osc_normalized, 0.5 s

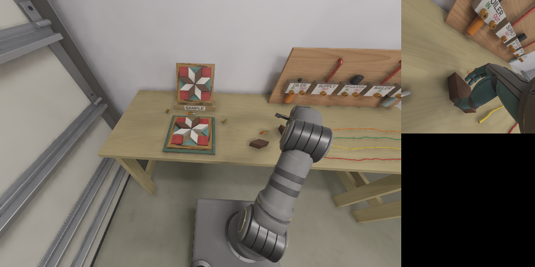R 554 -302 893, 0 0 -100, 73 -69 0, 46, tips 12 9 105, 18 69 106, 4 67 106. Base. Camera 17 162 1459, 65 3 -76, 5 -100 0

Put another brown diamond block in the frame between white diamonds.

[0.000, 0.000, -0.003, 0.000, 0.000, 0.000, 0.47, 0.006, 0.042, -0.010, -0.006, -0.041, -0.010, 0.000, -0.016, -0.007, 0.000, 0.000, 0.000]
